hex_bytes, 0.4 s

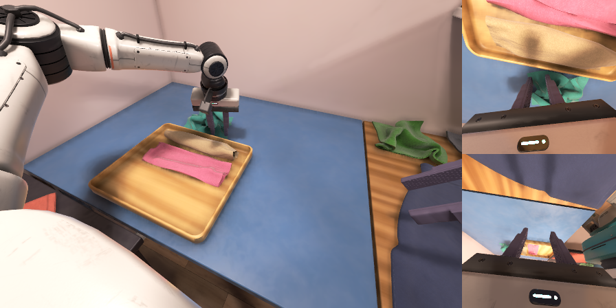R 303 262 183, -56 79 26, -42 0 -91, 60. L -40 380 539, 2 96 29, -100 0 5, 34. Base. Head 32 42. Camera 398, 0 67 74, 100 0 0

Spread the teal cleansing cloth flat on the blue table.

8008008008008008008878077FD81F800800800C87800800800800800
